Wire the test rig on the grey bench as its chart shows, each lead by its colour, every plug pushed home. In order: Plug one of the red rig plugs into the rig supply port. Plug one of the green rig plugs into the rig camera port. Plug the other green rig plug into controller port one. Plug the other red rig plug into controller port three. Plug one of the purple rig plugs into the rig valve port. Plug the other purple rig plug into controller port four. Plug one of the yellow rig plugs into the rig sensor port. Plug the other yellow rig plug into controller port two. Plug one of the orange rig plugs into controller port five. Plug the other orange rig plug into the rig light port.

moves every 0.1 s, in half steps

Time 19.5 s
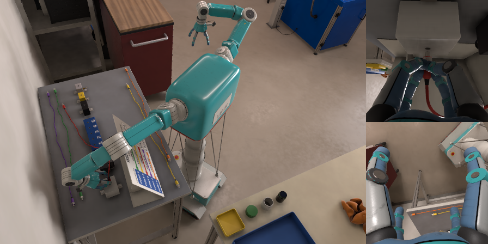C552 R545775641500600500444500417126t500427623i572500623m500572623r428500623e616736648 L429831409562573527423550541005t500503620i506500622m500485621r485500621e451748410

Lm498526482r527501481
L498498499m498526482r527501481
L493504497m498526482r527501481
L487510494502500501500m498526482r527501481
L489510495m498526482r527501481
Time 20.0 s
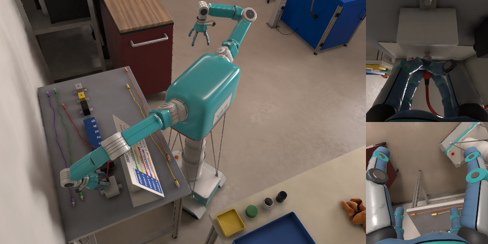C552 R545775641500600500444500417126t500427623i572500623m500572623r428500623e616736648 L427832408562573528423549541005t500503620i506500622m500485621r485500621e449750412

L496508498m498526482r527501481
L500506500t500482486i470500473m498528480r529501479
L500506500499500502500t500480483i467500468m499531476r532501475
L498506499t500478481i464500463m499534472r535501471
L498506499t500477480i463500461m499535470r536501469
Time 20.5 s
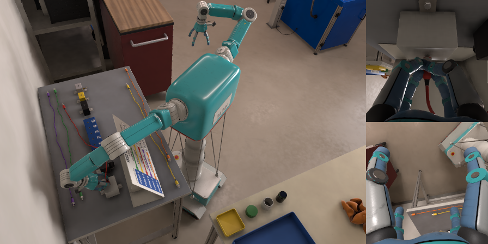C552 R545775641499600500444500417126t500427623i572500623m500572623r428500623e616736648 L426833408562573528423549541004t500503620i505500622m500485621r485500621e448751412

Lm499535470r536501469
Lm499535470r536501469
Lm499535470r536501469
Lm499535470r536501469
Lm499535470r536501469
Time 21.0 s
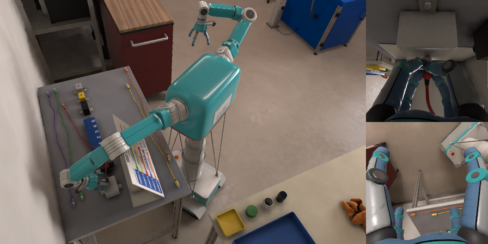C552 R545775641499600500444500417126t500427623i572500623m500572623r428500623e616736648 L426833408562573528423549541004t500503620i505500622m500485621r485500621e448751412

L500498500m499535470r536501469
L502492501m499535470r536501469
L507492503m499535470r535501469
L513492506m499535470r535501469
L511496505m499535470r535501469
